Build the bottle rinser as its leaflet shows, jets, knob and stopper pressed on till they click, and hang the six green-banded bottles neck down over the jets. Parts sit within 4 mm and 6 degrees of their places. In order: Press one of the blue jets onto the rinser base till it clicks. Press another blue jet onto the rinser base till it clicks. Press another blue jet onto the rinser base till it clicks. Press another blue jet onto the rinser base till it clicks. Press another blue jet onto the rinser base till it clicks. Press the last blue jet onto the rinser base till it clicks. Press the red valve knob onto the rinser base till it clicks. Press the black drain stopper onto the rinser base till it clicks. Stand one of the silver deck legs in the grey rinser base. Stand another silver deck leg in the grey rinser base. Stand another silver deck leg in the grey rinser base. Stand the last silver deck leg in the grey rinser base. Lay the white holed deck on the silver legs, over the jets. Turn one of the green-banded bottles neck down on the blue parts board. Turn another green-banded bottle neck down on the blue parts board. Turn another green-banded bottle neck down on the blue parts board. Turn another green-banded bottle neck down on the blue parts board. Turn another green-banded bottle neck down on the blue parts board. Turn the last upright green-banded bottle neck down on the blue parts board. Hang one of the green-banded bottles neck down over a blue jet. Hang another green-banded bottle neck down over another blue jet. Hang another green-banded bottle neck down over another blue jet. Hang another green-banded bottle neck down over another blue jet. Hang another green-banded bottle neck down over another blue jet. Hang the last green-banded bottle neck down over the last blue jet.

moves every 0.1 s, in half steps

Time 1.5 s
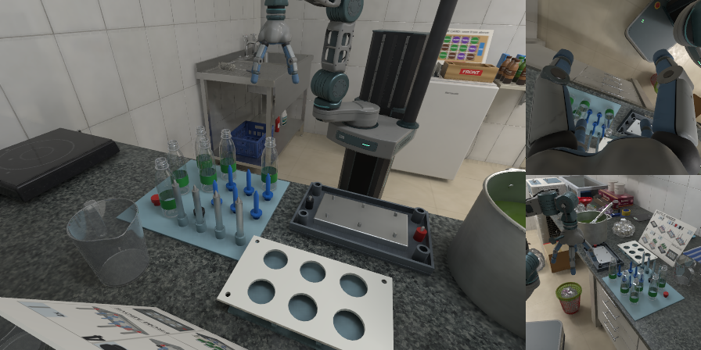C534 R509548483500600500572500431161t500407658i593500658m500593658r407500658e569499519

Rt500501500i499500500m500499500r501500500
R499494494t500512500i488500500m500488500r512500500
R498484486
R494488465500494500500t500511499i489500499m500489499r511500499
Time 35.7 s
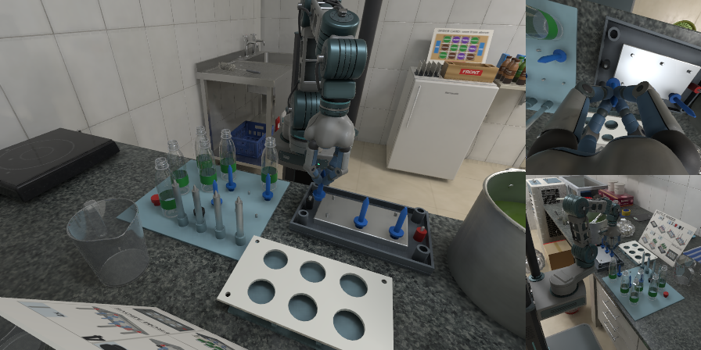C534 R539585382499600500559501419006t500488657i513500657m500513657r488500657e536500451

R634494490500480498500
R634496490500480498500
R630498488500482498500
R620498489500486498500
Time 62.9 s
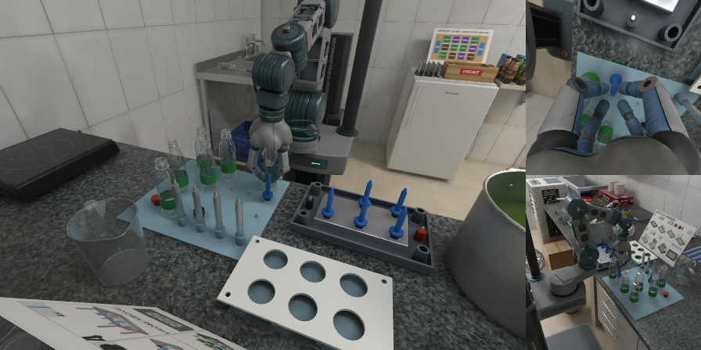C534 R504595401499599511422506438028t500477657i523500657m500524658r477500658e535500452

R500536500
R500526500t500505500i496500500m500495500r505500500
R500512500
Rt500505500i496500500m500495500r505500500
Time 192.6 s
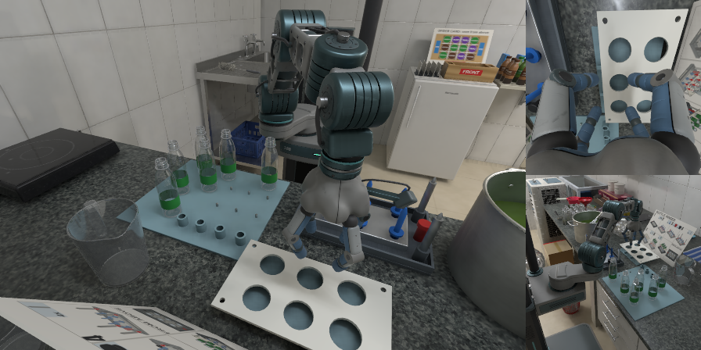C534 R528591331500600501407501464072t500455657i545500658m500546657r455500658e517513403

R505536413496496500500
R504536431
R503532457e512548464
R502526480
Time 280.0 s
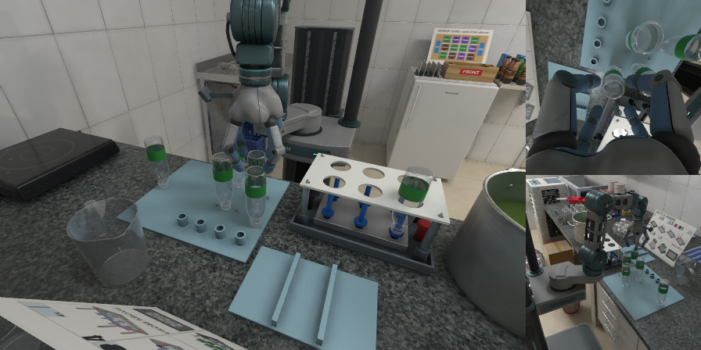C534 R496569375500600501577500564064t500458658i541500657m500541657r458500658e504491445

hold
R502514500
R500528502
R500542502
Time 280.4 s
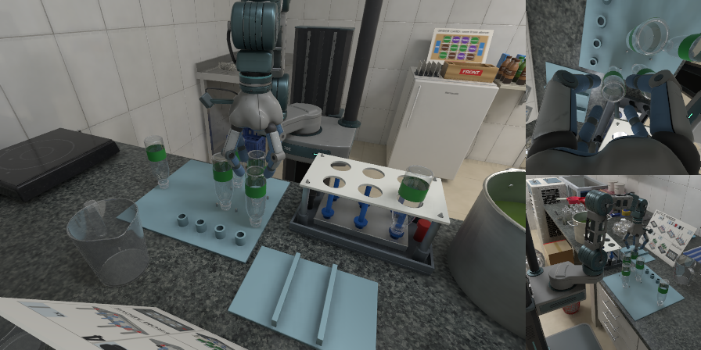C534 R496573375500600501577500564064t500458658i541500657m500541657r458500658e504491445

R500548502
R500542500
R500530500498502500500t500507500i494500500m500494500r506500500
R500514500t500513500i488500500m500488500r512500500
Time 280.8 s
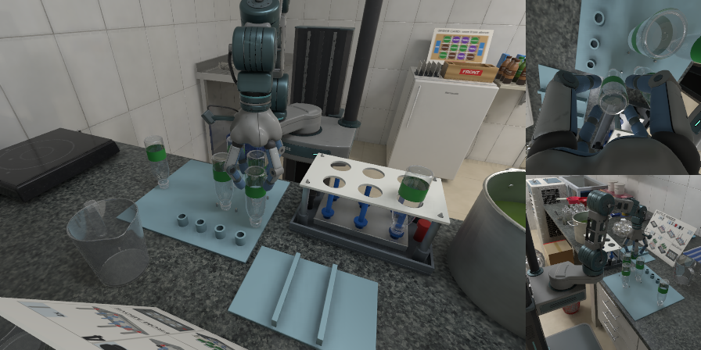C534 R496581375500600500577500564058t500462658i539500657m500539657r461500658e504491443

R500504500t500513500i488500500r512500500
Ri488500500m500488500r513500500
Rt500502500i499500500m500499500r501500500
Rt500505498i495500498m500494498r505500498
Rt500508496i490500495m500490495r510500495
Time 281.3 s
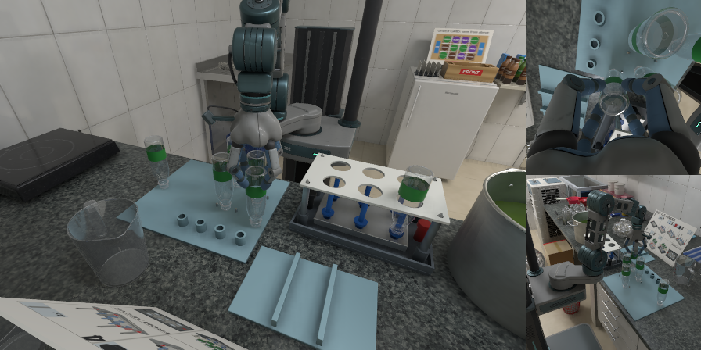C534 R496581375500600500577500563045t500469659i532500658m500533658r468500658e504491443

hold
R500498500
R500484500i491500497
R502466500t500506498
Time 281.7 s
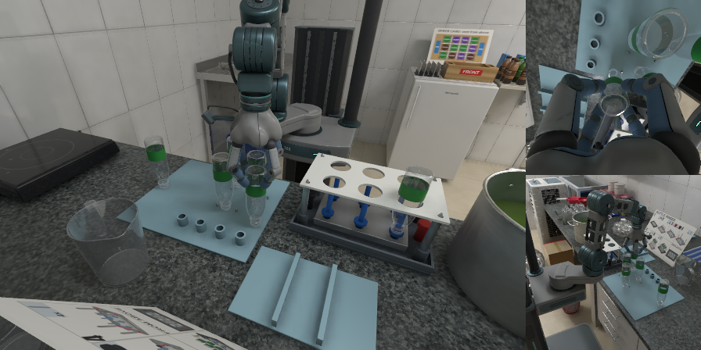C534 R496580375500600500577500563043t500470657i531500657m500532657r469500657e504491443

R512444501
R528428501
R551410502500504500500
R569400502502506500500
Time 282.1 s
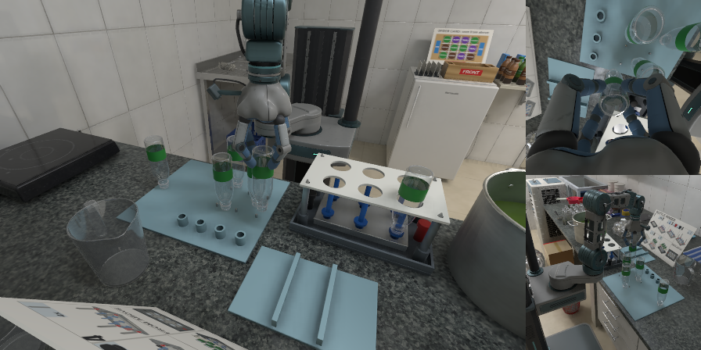C534 R501566375500600499578501563043t500470657i531500657m500532657r469500657e506490447

R577392503502508500500
R583392502502510500500
R593398503502510500500
R603412503502510500500
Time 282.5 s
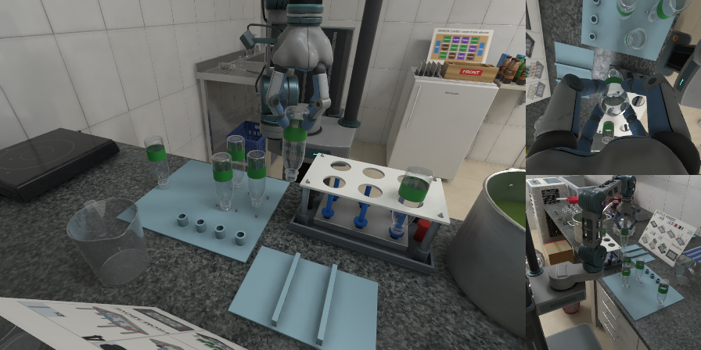C534 R519543376500600500582500557043t500470657i531500657m500532657r469500657e512490447

R615444504502512500500
R633478504502512498500
R641498503500512500500
R639504503500510500500
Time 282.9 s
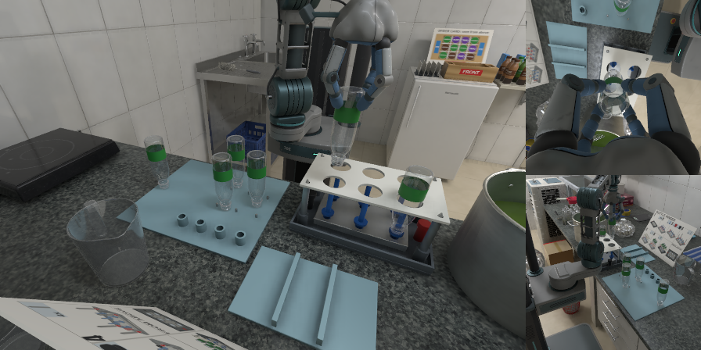C534 R545536377500600500587501550043t500470657i531500657m500532657r469500657e522490442

R638506505500510500500
R638508505502508498500
R627510504502508498500
R611510502500506498500
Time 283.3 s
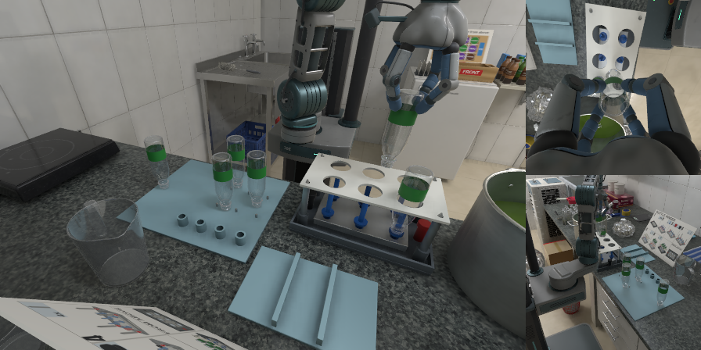C534 R573538378500600501590500544043t500470657i531500657m500532657r469500657e534491435

R583518502
R557530503
R529532503
R510526501e496502497
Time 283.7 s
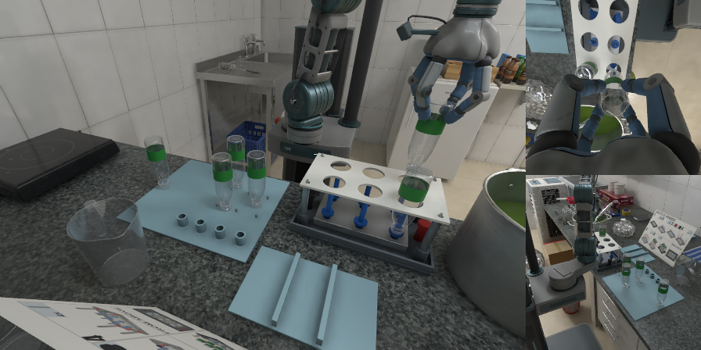C534 R586543378500600500590500543043t500470657i531500657m500532657r469500657e541491433

R500514500
R498506500
R500502500
hold
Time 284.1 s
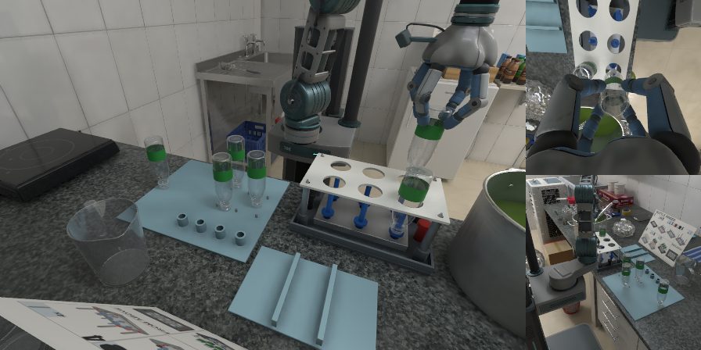C534 R587545378500600500590500543043t500470657i531500657m500532657r469500657e540491432

R498500500500502500500
hold
hold
hold
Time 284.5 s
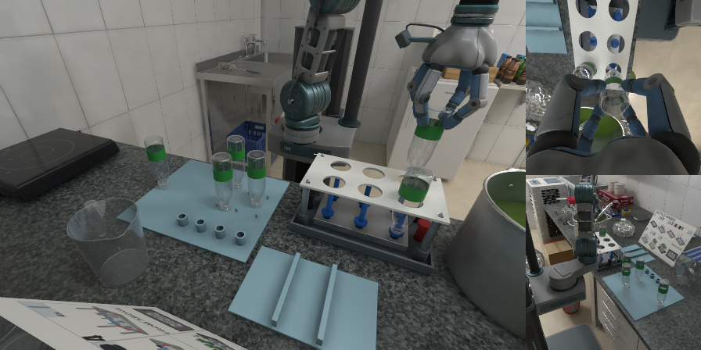C534 R586545378500600500591500543043t500470657i531500657m500532657r469500657e540491432

R498512500
R498526500
R498540500
R498548498
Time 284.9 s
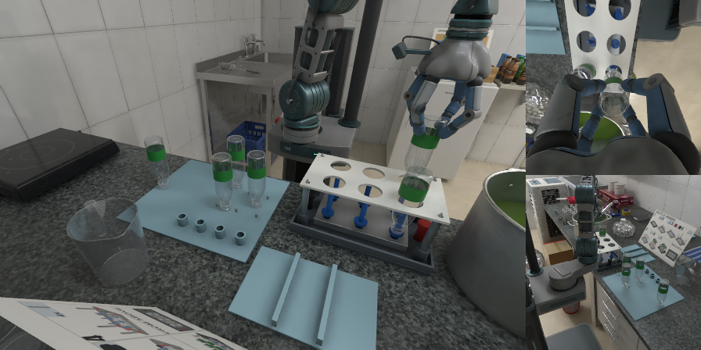C534 R586552378500600500591500542043t500470657i531500657m500532657r469500657e539491432

R500552500
R500552500
R500550500
R498550500
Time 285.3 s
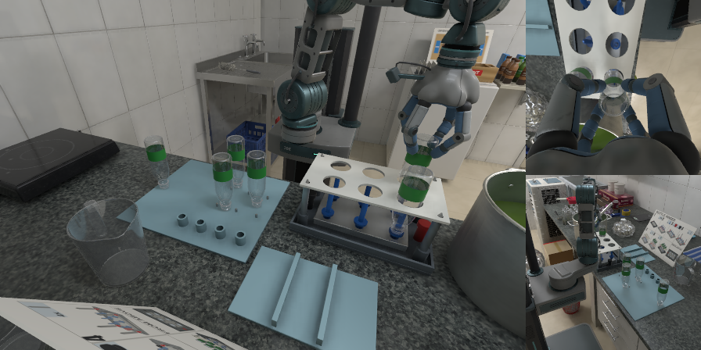C534 R586563378500600500590500543043t500470657i531500657m500532657r469500657e539492432

R498546500
R500538500
R500528500
R500522500t500504499i493501498m500493498r507501498
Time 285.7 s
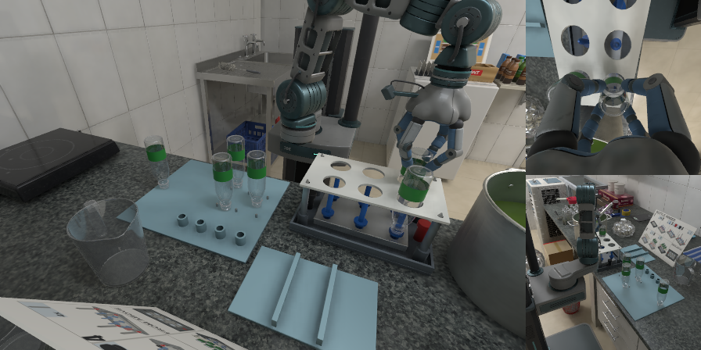C534 R586570378500600500590500543043t500470657i531500657m500532657r469500657e539492431

Rt500501499i498500499m500498499r502500499
R500504500t500499500i501500500m500501500r499500500
Rt500497500i503500500m500503500r497500500
Rt500495500i505500500m500505500r495500500
Rt500491500i509500500m500508500r492500500
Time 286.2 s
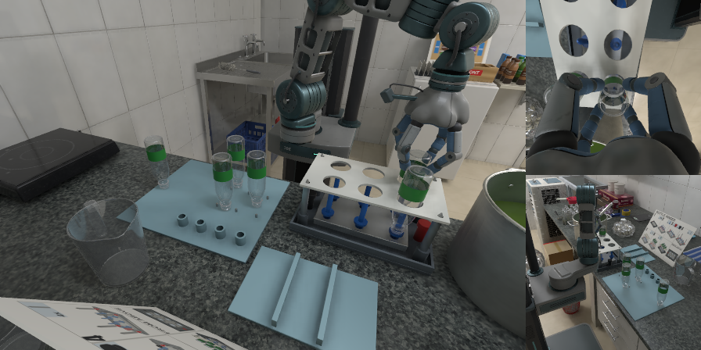C534 R586571378500600500590500543051t500466657i535500657m500536657r465500658e539492431

Rt500493500i506500500m500505500r494500500
Rt500496500i503500500r497500500
R500496500t500497500i502500500m500502500r498500500
R500484500i502500500r498500500
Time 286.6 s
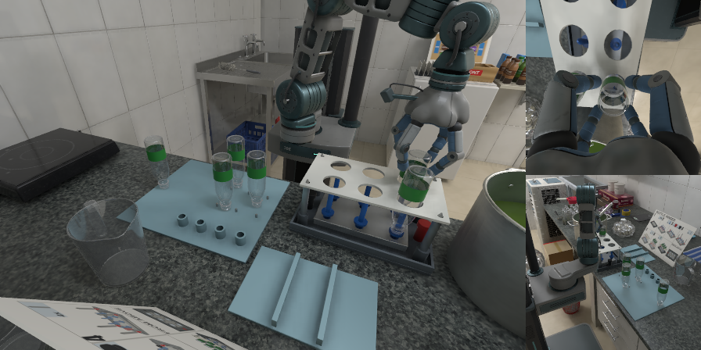C534 R586571378500600500590500543062t500459657i540500657m500540657r460500658e539492431

R498466500
R488446501
R470436506500504500500
R429454513500514500500
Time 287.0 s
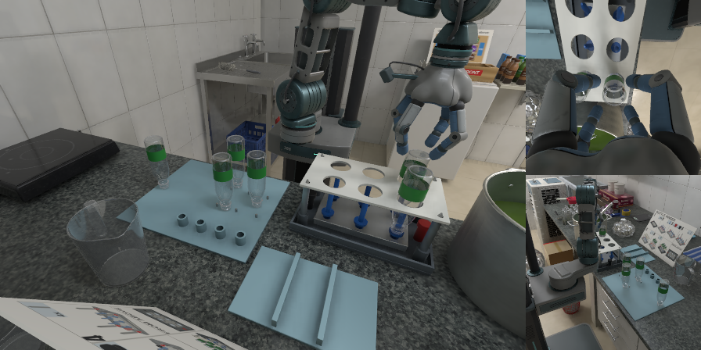C534 R582560379500600500591500541064t500458657i541500658m500541657r458500658e536491433

R390482520500524500500
R366498525500532500500
R362502527500538502500
R364504527502544502500
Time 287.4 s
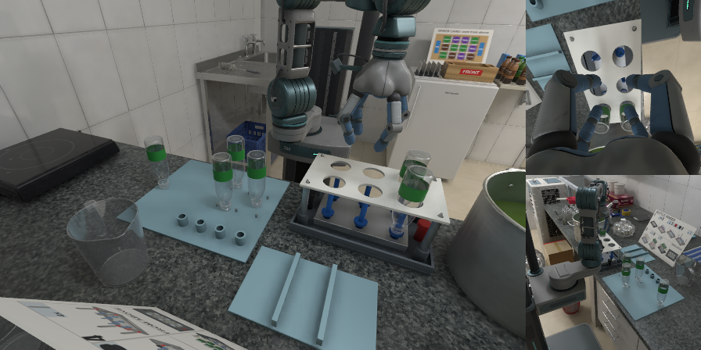C534 R555559384500600499599500517064t500458657i542500658m500541657r458500658e521490446

R362506525502548502500
R360506525502548500500
R362504525500548500500
R364504525500546502500
